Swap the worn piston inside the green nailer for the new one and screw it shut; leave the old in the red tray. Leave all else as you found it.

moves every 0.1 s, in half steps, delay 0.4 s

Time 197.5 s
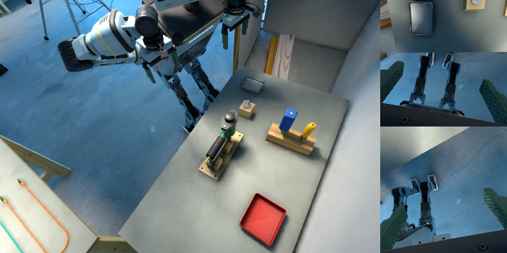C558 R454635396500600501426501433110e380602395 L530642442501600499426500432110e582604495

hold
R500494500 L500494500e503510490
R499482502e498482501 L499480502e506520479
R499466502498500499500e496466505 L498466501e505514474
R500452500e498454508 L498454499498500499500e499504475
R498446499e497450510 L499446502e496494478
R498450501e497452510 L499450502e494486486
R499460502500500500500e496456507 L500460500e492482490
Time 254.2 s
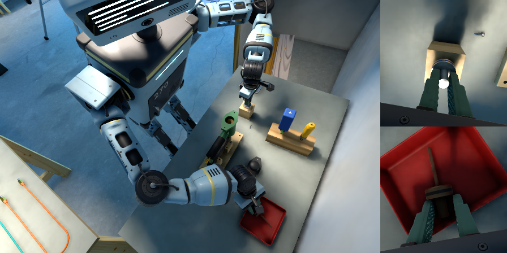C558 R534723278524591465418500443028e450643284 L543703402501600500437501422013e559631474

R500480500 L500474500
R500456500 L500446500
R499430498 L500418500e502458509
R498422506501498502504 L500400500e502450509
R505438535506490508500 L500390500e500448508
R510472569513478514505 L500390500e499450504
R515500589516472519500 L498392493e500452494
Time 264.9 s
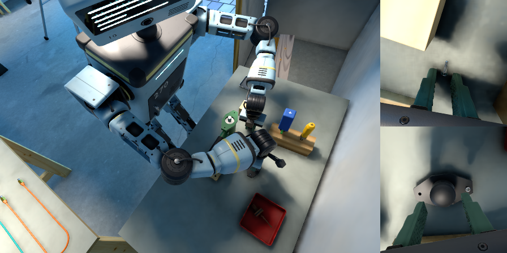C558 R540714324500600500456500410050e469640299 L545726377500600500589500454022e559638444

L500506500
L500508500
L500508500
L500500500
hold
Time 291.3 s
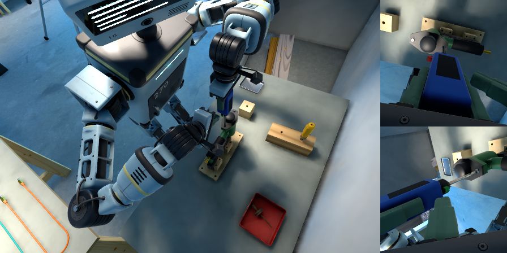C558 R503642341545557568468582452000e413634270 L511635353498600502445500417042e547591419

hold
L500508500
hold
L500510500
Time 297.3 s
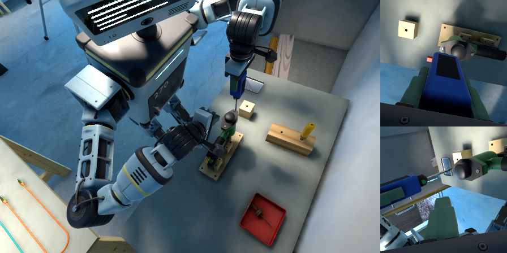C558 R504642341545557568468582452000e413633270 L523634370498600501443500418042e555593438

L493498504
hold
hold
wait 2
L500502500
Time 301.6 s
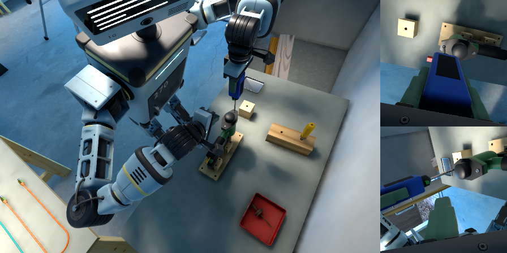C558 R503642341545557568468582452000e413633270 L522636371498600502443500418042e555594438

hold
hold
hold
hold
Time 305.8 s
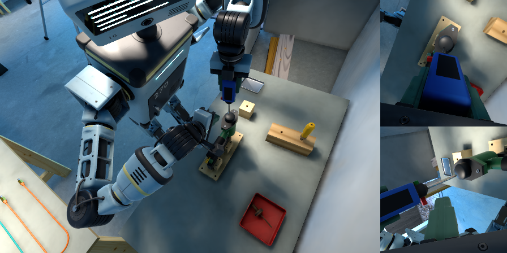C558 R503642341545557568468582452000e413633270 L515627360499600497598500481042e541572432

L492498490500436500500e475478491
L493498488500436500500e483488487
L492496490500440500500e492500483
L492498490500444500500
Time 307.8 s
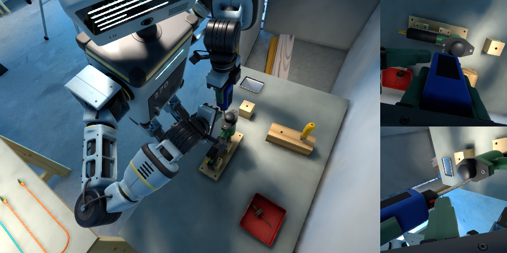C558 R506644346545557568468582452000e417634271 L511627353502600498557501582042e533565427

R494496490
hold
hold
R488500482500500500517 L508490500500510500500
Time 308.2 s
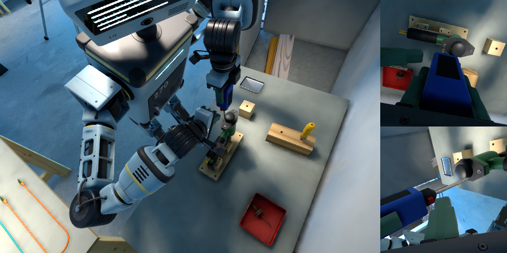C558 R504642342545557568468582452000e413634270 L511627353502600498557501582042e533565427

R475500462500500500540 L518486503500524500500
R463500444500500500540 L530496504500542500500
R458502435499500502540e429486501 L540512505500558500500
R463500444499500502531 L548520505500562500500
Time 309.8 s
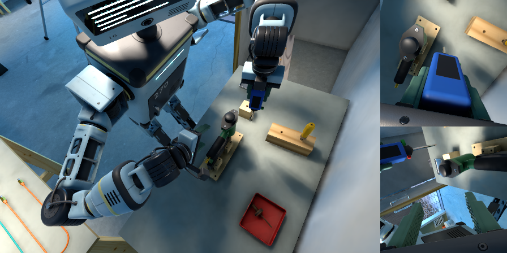C558 R493642325545558568468582452060e395631271 L541638357499600499590500456042e551588433

L548524507501566498500e511528505
L548518507499566498500e509522505
L548520507500566500500e507520504
L548522505500566500500
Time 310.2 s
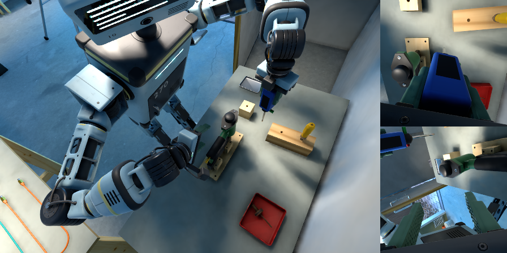C558 R493642325545558568468582452060e395631271 L553644359499600500553501415042e554594435

L548524505500566500500
L548518505499566498500
L546526506501564498500
L542546505500558500500
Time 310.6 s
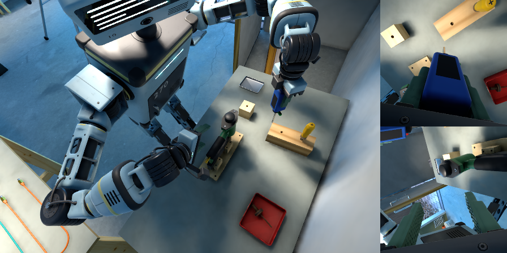C558 R493642325545558568468582452060e395631271 L564649360500600501506501400042e556599436

L534564505500550500500
L522564504500530500500
L508548500500512500500
L502526501
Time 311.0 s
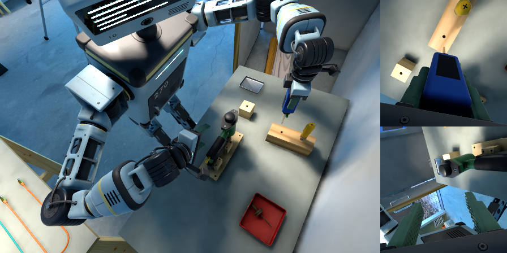C558 R492642325545558568468582452060e395631271 L573656361500600501465501406042e557605436

hold
hold
hold
hold
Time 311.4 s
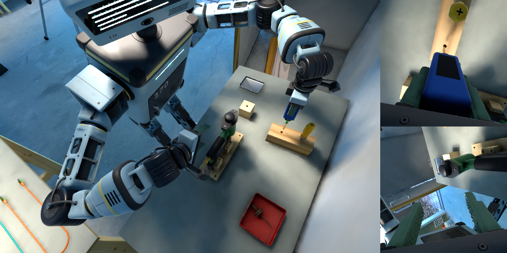C558 R493642325545558568468582452060e395631271 L576667362500600501452501412042e558611436

L497510497
L497526495
L497532495
L501532498e500510500
L500542500e500514500
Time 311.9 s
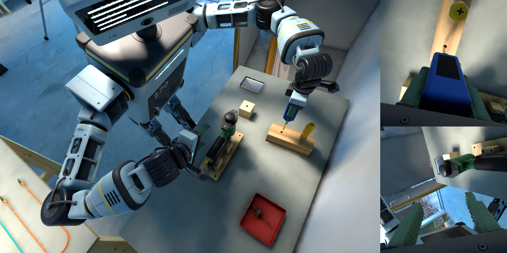C558 R493642325545558568468582452060e395631271 L575669361500600501452501412042e558612436

L500550500499502498500e502522501
L500546500e502522501
L500538500e501518498
L502524499
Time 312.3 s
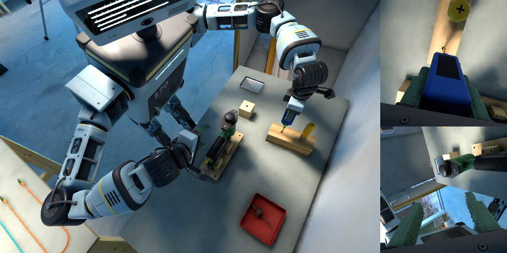C558 R493642325545558568468582452060e395631271 L575677361500600501452501412042e558615435

L500518500
L500512500
L500506500500500500520
hold
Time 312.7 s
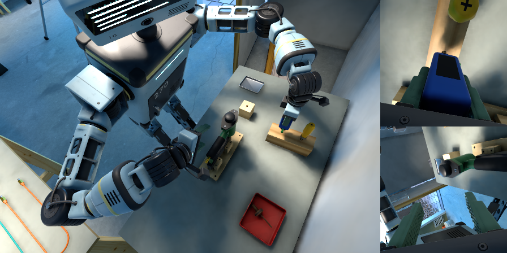C558 R493642325545558568468582452060e395631271 L575685361500600501451501413042e558619434

hold
hold
hold
hold
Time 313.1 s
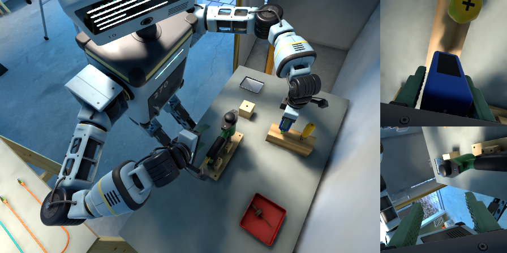C558 R493642325545558568468582452060e395631271 L575687361500600501451501413062e558620434

L500482500
L500462500
L500440500
L500428500
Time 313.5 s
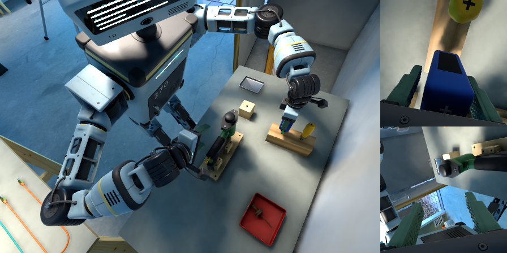C558 R492642325545558568468582452060e395631271 L575687361500600501451501413062e558620434

L500426500
L500430500
L500444500
L498460499
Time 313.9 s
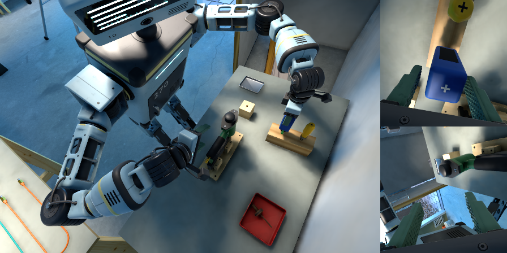C558 R493642325545558568468582452060e395631271 L575675361500600501451501413062e558615435

L500480500
hold
hold
hold
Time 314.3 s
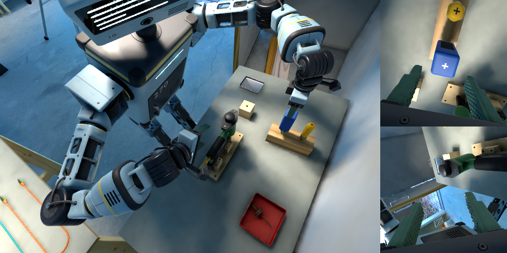C558 R492642325545558568468582452060e395631271 L575662361500600501451501413062e558609435

hold
hold
hold
hold
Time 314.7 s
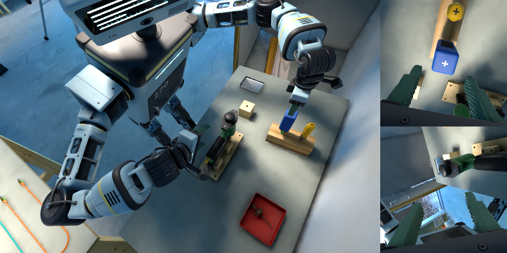C558 R493642325545558568468582452060e395631271 L575661361500600501451501413062e558609435

hold
hold
hold
hold
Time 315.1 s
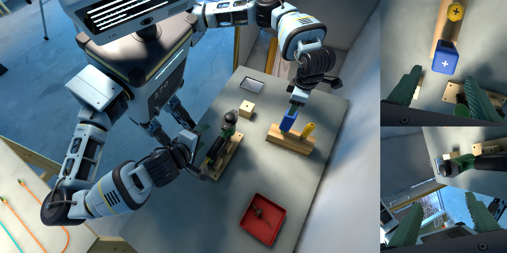C558 R493642325545558568468582452060e395631271 L575662361500600501451501413062e558609435

hold
hold
hold
hold
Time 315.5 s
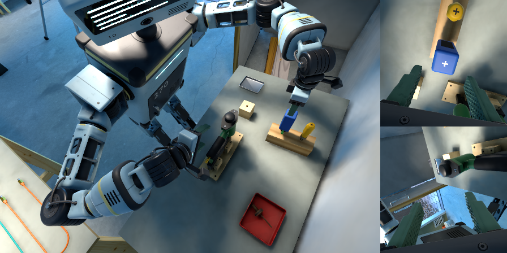C558 R493642325545558568468582452060e395631271 L575662361500600501451501413062e558609435

done
